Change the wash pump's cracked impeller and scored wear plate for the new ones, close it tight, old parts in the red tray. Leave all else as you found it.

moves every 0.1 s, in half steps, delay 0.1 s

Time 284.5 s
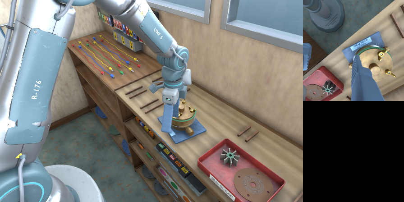C540 R506643394500600500535500594090e460511347

R537500527
R554498501
R560498479
R555496469
R525498457
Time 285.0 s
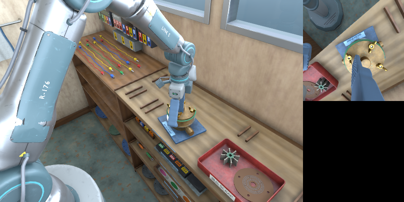C540 R516643397500600499534501594090e465515349

R492498451
R461498467
R444498493
R437498517
R443498527
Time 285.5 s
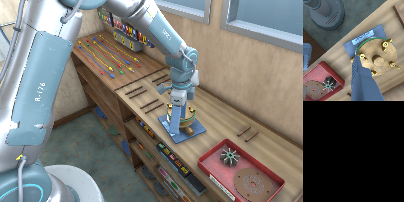C540 R513643390500600500535500594090e463511344

R471498541
R507498548
R537500527
R554498501
R560498479
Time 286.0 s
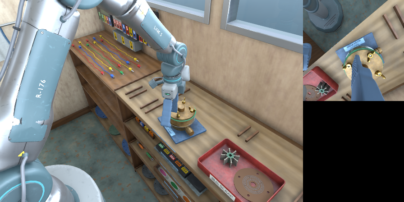C540 R510643399500600499534501594090e462513349

R555498469
R525498457
R490498449
R460496468
R444496493
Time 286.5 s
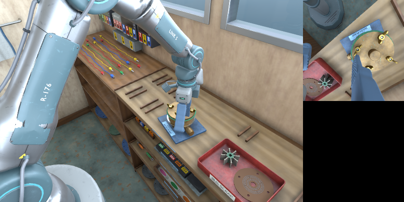C540 R519643391500600500535500594090e466513345

R438498515
R443498527
R471500541
R504498548
R537500527
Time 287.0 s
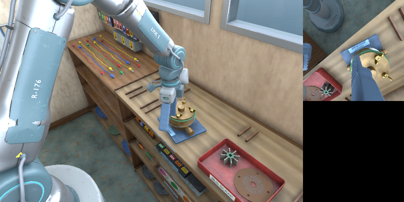C540 R506643395500600500534500594090e460511347

R554498501
R560498479
R554498468
R525498457
R492498451
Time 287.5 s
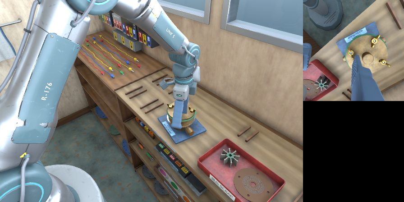C540 R520643395500600500534500594090e467515347

R460496468
R444496493
R438498521
R443498535
R468500533
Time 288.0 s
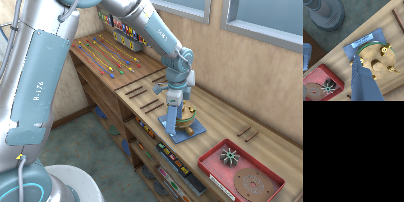C540 R509643392500600500535500594090e460511346

R497498525
R516498520
R525498521
R524498514
R518498501
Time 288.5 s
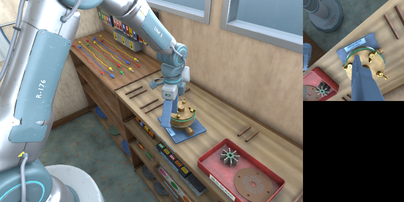C540 R509643399500600499534501594090e462513349

R516496495
R518496494
R519496492
R519496492
R519496492
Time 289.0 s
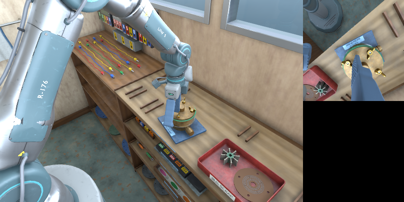C540 R511644399499600499534501594090e463514350

hold
hold
R512498496
R505498496
R497498500
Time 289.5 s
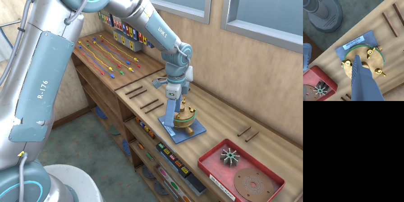C540 R511644399498600500534501594090e464515350

R493496501
R493486501
R493470498
R490456490
R485448481
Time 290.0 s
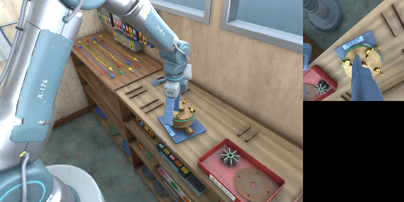C540 R510641400500600500535500594090e461513349

R476440470
R469434461
R465430456
R467434458
R473446465
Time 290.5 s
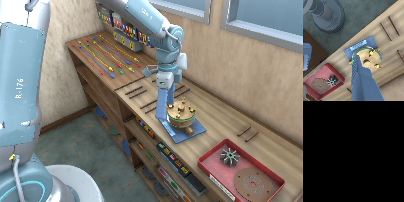C540 R503625392500600500534500594090e451503338

R479460473
R488478484
hold
R499498498
hold
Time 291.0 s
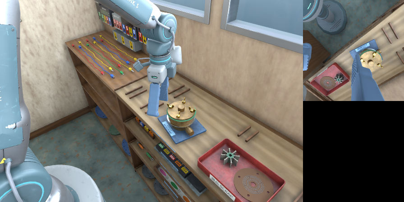C540 R499617386500600500534500594090e445498330

hold
hold
hold
hold
hold
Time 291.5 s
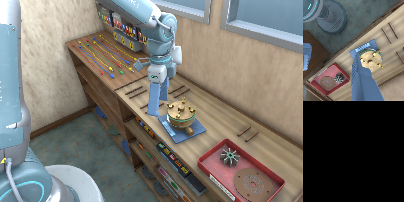C540 R499617386500600500534500594090e445498330

hold
hold
hold
hold
hold
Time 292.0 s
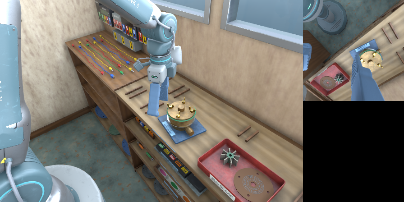C540 R499617386500600500534500594090e445498330

done
